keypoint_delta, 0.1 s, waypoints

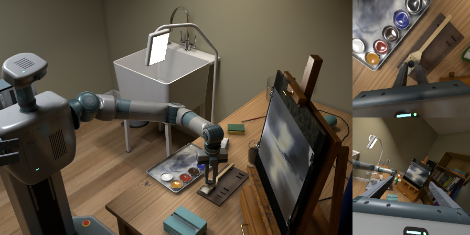R -419 550 697, 91 7 42, 42 -33 -85, 128. L 145 1091 1156, 0 100 1, 99 0 11, 24. Base. Camera 1147, 0 54 84, 100 1 0

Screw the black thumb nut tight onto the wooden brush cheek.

R500500501501500499501499499 L500503500495501497505501501 B500500500
